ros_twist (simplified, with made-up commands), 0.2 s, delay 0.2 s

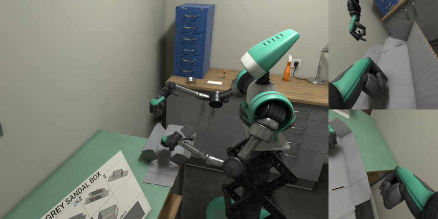R 611 -240 115, 4 4 -100, 83 55 6, 0, tips 21 44 81, 17 48 124, 6 43 74, -10 40 66, -22 39 60. L 502 2 15, 8 -23 -97, -30 92 -24, 0, tips 21 -44 80, 18 -45 124, 7 -43 75, -10 -41 66, -22 -39 60. Base. Camera 438 1374 926, 7 -90 -43, -100 -8 2

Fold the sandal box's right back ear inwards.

right_twist: {linear: {x: -0.033, y: 0.007, z: -0.118}, angular: {x: 0.00, y: 0.00, z: 0.00}}
right_gripper: {position: 0.000}
right_thumb: {thumb_x: 0.000, thumb_y: 0.000, thumb_z: 0.000}
right_index: {index_x: 0.000, index_y: 0.000, index_z: 0.000}
right_middle: {middle_x: 0.000, middle_y: 0.000, middle_z: 0.000}
right_ring: {ring_x: 0.000, ring_y: 0.000, ring_z: 0.000}
right_little: {little_x: 0.000, little_y: 0.000, little_z: 0.000}
left_twist: {linear: {x: 0.000, y: 0.000, z: 0.000}, angular: {x: 0.00, y: 0.00, z: 0.00}}
left_gripper: {position: 0.000}
left_thumb: {thumb_x: 0.000, thumb_y: 0.000, thumb_z: 0.000}
left_index: {index_x: -0.005, index_y: -0.013, index_z: 0.001}
left_middle: {middle_x: 0.000, middle_y: 0.000, middle_z: 0.000}
left_ring: {ring_x: 0.000, ring_y: 0.000, ring_z: 0.000}
left_little: {little_x: 0.000, little_y: 0.000, little_z: 0.000}
cmd_vel: {linear: {x: 0.000, y: 0.000}, angular: {z: 0.00}}
